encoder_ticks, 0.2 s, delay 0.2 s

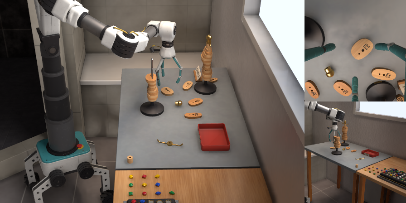R joints 58 55 -77 104 70 -82 26, 541 -305 92, -1 0 -100, 92 39 0, 103, tips 0 -58 200, 50 29 200, -50 28 200. Torso joints 481. Base. Camera -366 -2156 1285, 34 77 -54, 91 -41 0
2713,2672,1177,3230,2840,1115,2339,103,0,-58,200,50,29,200,-50,28,200,481,0,0,2048

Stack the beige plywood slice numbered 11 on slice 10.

2664,2651,1176,3222,2792,1143,2524,102,0,-58,200,50,28,200,-50,28,200,481,0,0,2048
